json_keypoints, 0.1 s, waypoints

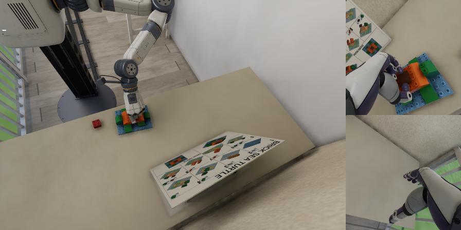R 515 -78 244, 0 0 -100, 100 0 0, 96, tips 15 -12 123, 21 106 124, 4 106 125, -13 107 122, -28 104 102. L 486 342 46, 0 0 -100, -100 -2 0, 17, tips 17 -23 107, 17 -65 108, 6 -45 63, -10 -42 57, -22 -42 51. Base. Camera 853 347 738, -42 23 -88, 28 95 11
{"right": {"points": [514.6, -78.5, 364.3, 456.6, -78.5, 244.3, 572.6, -78.5, 244.3], "thumb": [14.9, -12.0, 123.1], "index": [21.1, 105.6, 124.2], "middle": [3.9, 106.3, 125.3], "ring": [-12.6, 106.7, 121.6], "little": [-28.2, 104.3, 102.2]}, "left": {"points": [486.0, 341.6, 166.1, 467.6, 341.7, 46.0, 504.6, 342.3, 46.1], "thumb": [16.9, -22.7, 107.0], "index": [17.4, -64.8, 108.3], "middle": [6.4, -44.6, 62.9], "ring": [-9.9, -42.1, 56.6], "little": [-22.0, -41.6, 51.5]}, "base": [0.0, 0.0, 0.000]}

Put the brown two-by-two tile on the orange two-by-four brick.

{"right": {"points": [514.9, -78.4, 364.1, 456.9, -78.4, 244.1, 572.9, -78.4, 244.1]}, "left": {"points": [486.0, 341.5, 166.6, 468.4, 341.7, 46.5, 503.8, 342.3, 46.6], "thumb": [16.9, -22.7, 108.0], "index": [17.4, -63.8, 108.3], "middle": [6.4, -44.6, 62.8], "ring": [-10.0, -41.5, 56.7], "little": [-21.3, -40.7, 52.2]}, "base": [0.6, 0.0, 0.000]}
